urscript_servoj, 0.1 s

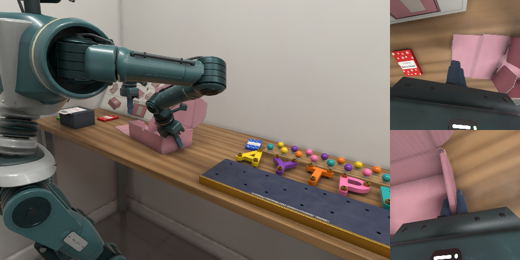R joints 87 36 -118 118 38 -68 102, 458 -132 28, 53 -1 -85, -3 -100 -1, 9. L joints 81 50 -91 97 84 -83 37, 474 248 76, -1 0 -100, -18 -98 0, 0. Torso joints 401. Base. Camera -203 -842 408, 69 65 -31, 70 -71 7
servoj([1.5176, 0.6358, -2.0528, 2.0553, 0.6631, -1.1822, 1.7745]) # right
rq_move(233) # right
servoj([1.4212, 0.8728, -1.5961, 1.6973, 1.4619, -1.4500, 0.6533]) # left
rq_move(255) # left
set_torso([0.401])
set_base([0.000, 0.000, 0.0000])

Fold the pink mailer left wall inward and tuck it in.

servoj([1.4942, 0.6342, -2.0698, 2.0379, 0.6198, -1.1792, 1.7916]) # right
rq_move(236) # right
servoj([1.3620, 0.8878, -1.6454, 1.6350, 1.4265, -1.3553, 0.7294]) # left
